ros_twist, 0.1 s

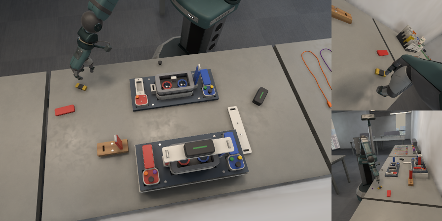R 745 64 58, 3 -1 -100, 100 9 3, 25, tips 15 19 124, 15 74 125, 6 44 74. Base. Camera 806 658 826, -27 -28 -92, -77 64 3

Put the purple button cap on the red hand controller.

twist: {linear: {x: 0.082, y: -0.164, z: -0.043}, angular: {x: -0.01, y: -0.04, z: -0.21}}
gripper: {position: 0.025}
thumb: {thumb_x: 0.000, thumb_y: 0.000, thumb_z: 0.000}
index: {index_x: 0.000, index_y: 0.000, index_z: 0.000}
middle: {middle_x: 0.000, middle_y: 0.000, middle_z: 0.000}
cmd_vel: {linear: {x: 0.000, y: 0.000}, angular: {z: 0.00}}
